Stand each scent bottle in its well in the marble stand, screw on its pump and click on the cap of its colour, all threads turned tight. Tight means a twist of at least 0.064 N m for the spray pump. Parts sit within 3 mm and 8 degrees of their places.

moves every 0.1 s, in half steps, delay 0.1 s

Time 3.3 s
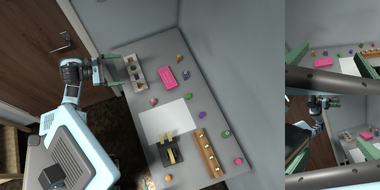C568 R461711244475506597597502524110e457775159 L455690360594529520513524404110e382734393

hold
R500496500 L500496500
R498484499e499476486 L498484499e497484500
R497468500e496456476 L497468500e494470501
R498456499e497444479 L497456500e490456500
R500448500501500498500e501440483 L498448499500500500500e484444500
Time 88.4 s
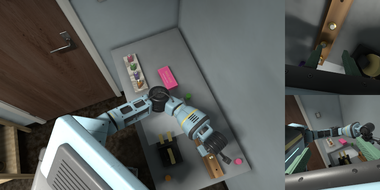C568 R498680209495506600600502505110e469738119 L548762281499600500412499453049e493720333

L537510460499484498500
L523506475499492498500
hold
L503500497
hold
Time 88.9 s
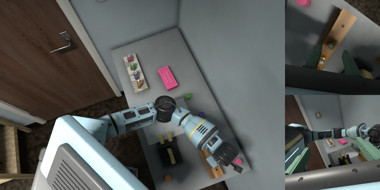C568 R498680209495506600600502505110e469738119 L557764271500600500418499442049e499721321

hold
L500512503500500500496
L497526505500500500489
L497542505
L498548504499500498500
L498540501
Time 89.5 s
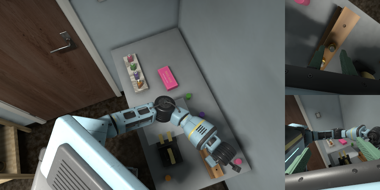C568 R498680209495506600600502505110e469738119 L557767271500600500418500442038e498723322

L500524500499500498475
L500510500
hold
hold
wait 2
L500488500500500500490
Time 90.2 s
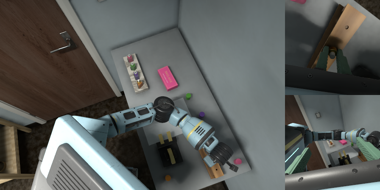C568 R498680209495506600600502505110e469738119 L557775272501600499418500442020e497725322

L500472500
L500448500
L500428503500498500500
L494416511500488500500
L481418524501476502500e498458528
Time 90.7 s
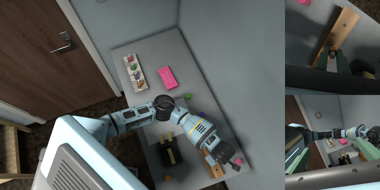C568 R498680209495506600600502505110e469738119 L556767272501600499418500442020e498721323

L463434548501456502500e481444561
L445454571500436500500e461454584
L433476587500420500500e441480594
L425494597500410500500
L426504601500406500500
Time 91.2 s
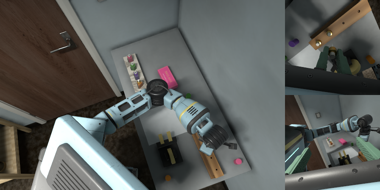C568 R498680209495506600600502505110e468738119 L545748287501600500455500411020e491710341

L430504603500406500500
L439506606501406502500
L447506610501406502500
L455504613500406500500
L456504615500408500500
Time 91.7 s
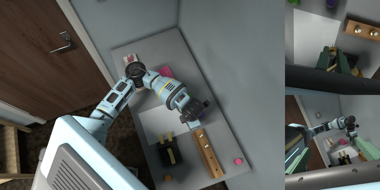C568 R498680209495506600600502505110e469738119 L527749316501600500542500409020e467708362

L451504614500412500500
L444504612503414500500
L437504608503414500500
L430504603500416500500
L422504599500418500500
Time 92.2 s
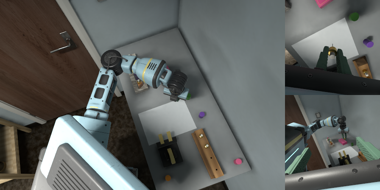C568 R498680209495506600600502505110e469738119 L513751347500600501596500472020e440696372

L415504595500416500500e404448499
L410504586502416499500
L406502581503414500500
L400504574501412502500
L400504568500412500500e420464474
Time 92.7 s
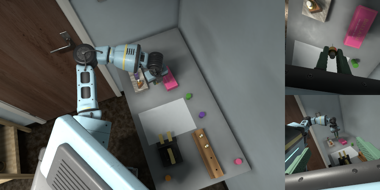C568 R498680209495506600600502505110e468738119 L489752373500600500586500551020e414681371

L406508563500414500500e431476475
L418510561500418500500e449480478
L432514559501428502500e467484483
L446516557501440502500e481492490
L463512543501458502500e489498496
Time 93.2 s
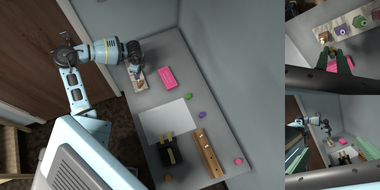C568 R498680209495506600600502505110e469738119 L467754389500600499530500595020e397674365

L477508528500474500500
L491504514500486500500
hold
hold
L500500500
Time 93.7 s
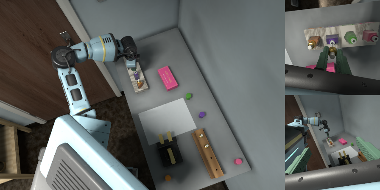C568 R498680209495506600600502505110e468737119 L459756398500600499501501600020e396674365

hold
L500504500502500499500
L502508499503500497500
L502510499
L500510500
L500512500
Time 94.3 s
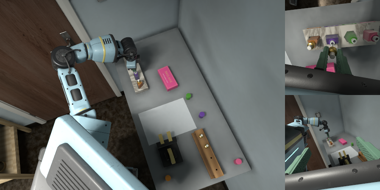C568 R498680209495506600600502505110e468737119 L460758398501600501501499600020e395674365

L500512500
L500510500
L500510500
L500512500
L500512500
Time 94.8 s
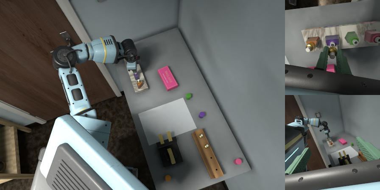C568 R498680209495506600600502505110e468737119 L460761398501600501501499600020e396675365

L500510500
L500510500
L500512500
L500512500
L500510500
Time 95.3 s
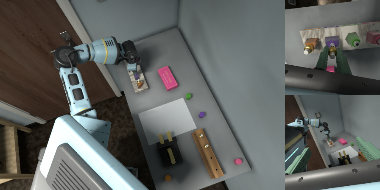C568 R498680209495506600600502505110e468737119 L460764398501600501501499600020e397675366

L500510500
L499512498
L499512498
L500510500
L501510502e498510501
